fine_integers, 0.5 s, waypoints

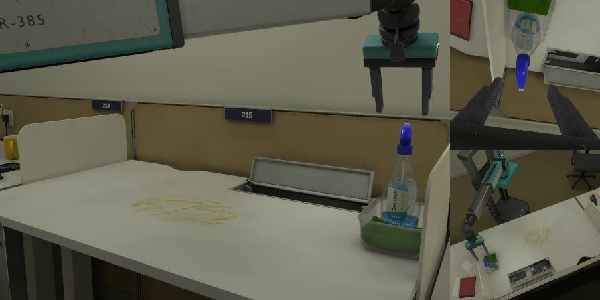R 377 -898 298, 43 -40 -81, 69 72 1, 80. Camera -429 -334 372, 96 -21 -18, -21 -98 0
37707,-89834,29827,9432,23515,-3013,8001

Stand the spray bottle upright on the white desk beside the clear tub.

37891,-90408,27547,9404,23823,-2963,7701
